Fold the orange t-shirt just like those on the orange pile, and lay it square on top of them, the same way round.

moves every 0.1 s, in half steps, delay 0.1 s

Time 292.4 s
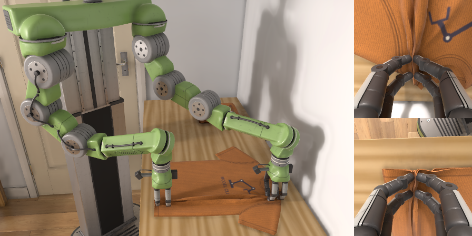C528 R488692448501600500493500600001t518496646i518513646m482509647r482493646e415641471 L589692455501600500493500600000t518506647i518490647m482493648r482509648e526621501

L498504501
hold
R498508501
hold
L498506501
hold
R496506501
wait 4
R498502501 L498500501
R498490501e500486500 L498488501e500484498
R498472501e500468500 L498472501e500466498
R498454501e500456500 L498452501e502454499
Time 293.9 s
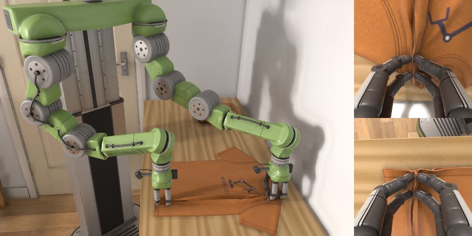C528 R488690448500600500493500600001t518496646i518513646m482509647r482493646e414638471 L589690455500600500493500600000t518506647i518490647m482493648r482509648e526618501

R495446503e502452499 L495442503e500452498
R496446501e502452499 L495442503500500500500e502452499
R498452501e502454499 L498450501e503452497
R498458500e502456499 L498458500e503454497
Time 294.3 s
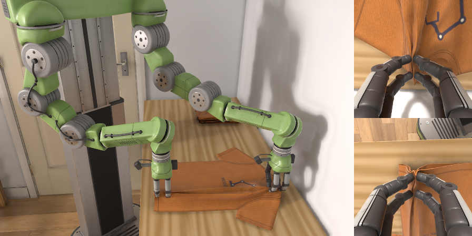C528 R487679448500600500493500600001t518496646i518513646m482509647r482493646e414628471 L588679456500600500493500600000t518506647i518490647m482494648r482509648e526608501

R498462500e502458499 L498464500e503456497
R498474500e500466500 L498474500e503464497
hold
hold
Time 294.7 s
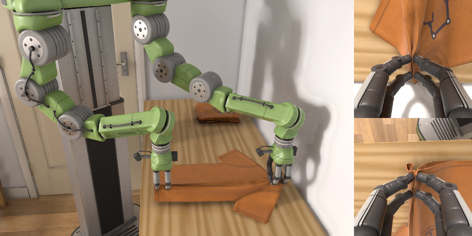C528 R488673448500600500493500600001t518496646i518513646m482509647r482493646e414622471 L589673455500600500493500600000t518506647i518490647m482494648r482509648e526602501

hold
L498496501
hold
hold
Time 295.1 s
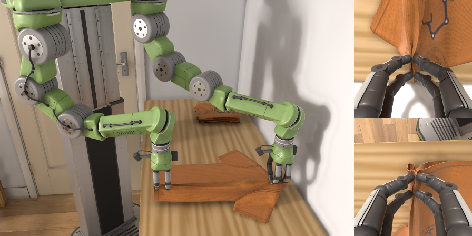C528 R488673448500600500493500600001t518496646i518513646m482509647r482493646e414622471 L589673456500600500493500600000t518506647i518490647m482494648r482509648e526602501

hold
hold
hold
hold
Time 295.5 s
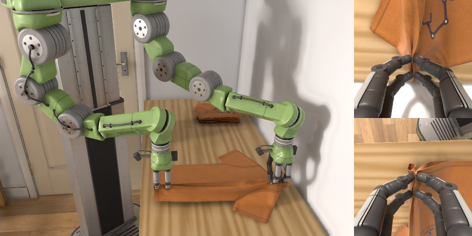C528 R488673448500600500493500600001t518496646i518513646m482509647r482493646e414622471 L589673456500600500493500600000t518506647i518490647m482494648r482509648e526602501

hold
hold
hold
hold
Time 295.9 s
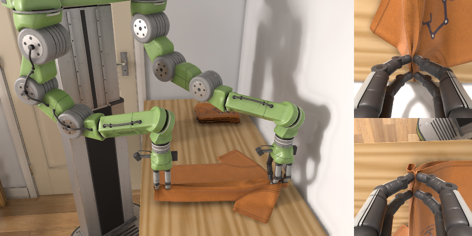C528 R488673448500600500493500600001t518496646i518513647m482509647r482493646e414622471 L589673456500600500493500600000t518506647i518490647m482494648r482509648e526602501

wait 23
R498486500494500499500 L496484499494500499500
R497472497488500499500 L497470497490500500500
R497464495486500499500 L497462495486500499500
R498464493485500501500 L498462493486500499500
